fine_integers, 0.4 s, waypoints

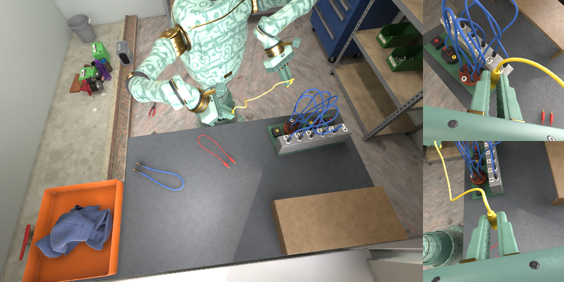R 537 -306 450, 27 62 -74, 92 -40 -1, 11. L 526 0 373, 66 9 -74, 12 -99 0, 10. Base. Camera 841 -555 1028, -40 22 -89, 60 80 -7
53682,-30603,45010,-21763,-14257,-8450,1087,52598,-15,37306,-28856,-1793,-11029,1040,0,0,0

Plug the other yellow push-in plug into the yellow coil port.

53665,-30623,45015,-21763,-14256,-8451,42,52566,-56,37325,-28856,-1794,-11030,43,1785,2624,360
